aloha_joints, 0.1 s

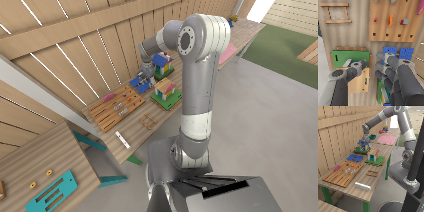R joints 10 27 26 100 -28 60 -31, 615 108 209, 7 5 -100, 83 56 8, 25, tips 0 -25 176, 30 23 178, 0 23 178, -30 23 178. Torso joints 797. Base. Camera 8 143 813, 53 -11 -84, -20 -98 0
[0.179, 0.471, 0.449, 1.744, -0.492, 1.052, -0.533, 0.16, 0.000, -0.025, 0.176, 0.030, 0.023, 0.178, 0.000, 0.023, 0.178, -0.030, 0.023, 0.178, 0.797, 0.000, 0.000, 0.000]

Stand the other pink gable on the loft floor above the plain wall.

[0.072, 0.538, 0.462, 1.676, -0.541, 1.050, -0.399, 0.17, 0.000, -0.026, 0.176, 0.030, 0.023, 0.178, 0.000, 0.023, 0.178, -0.030, 0.023, 0.178, 0.797, 0.000, 0.000, 0.000]
